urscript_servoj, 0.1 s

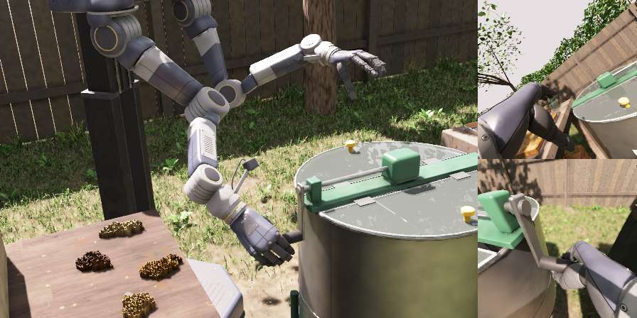R joints -5 48 89 63 5 -56 -31, 600 -418 824, 45 46 -76, 71 -70 0, 0, tips 12 44 123, 18 51 124, 5 50 125, -12 47 122, -27 49 109. L joints -14 32 28 85 48 -58 -56, 658 110 1055, 59 -39 -71, -59 39 -71, 96, tips 15 12 123, 21 -106 124, 4 -106 125, -13 -107 122, -28 -104 102. Torso joints 629. Camera 919 -1381 1488, -37 84 -40, 92 38 -6
servoj([-0.0844, 0.8404, 1.5529, 1.1050, 0.0804, -0.9794, -0.5416]) # right
rq_move(255) # right
set_thumb([0.012, 0.044, 0.123]) # right
set_index([0.018, 0.051, 0.124]) # right
set_middle([0.005, 0.050, 0.125]) # right
set_ring([-0.012, 0.047, 0.122]) # right
set_little([-0.027, 0.049, 0.109]) # right
servoj([-0.2418, 0.5631, 0.4858, 1.4834, 0.8318, -1.0109, -0.9782]) # left
rq_move(0) # left
set_thumb([0.015, 0.012, 0.123]) # left
set_index([0.021, -0.106, 0.124]) # left
set_middle([0.004, -0.106, 0.125]) # left
set_ring([-0.013, -0.107, 0.122]) # left
set_little([-0.028, -0.104, 0.102]) # left
set_torso([0.629])

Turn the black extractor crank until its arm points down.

servoj([-0.0891, 0.8385, 1.5550, 1.1091, 0.0824, -0.9770, -0.5413]) # right
set_thumb([0.018, 0.070, 0.110]) # right
set_index([0.020, 0.036, 0.118]) # right
set_middle([0.005, 0.042, 0.121]) # right
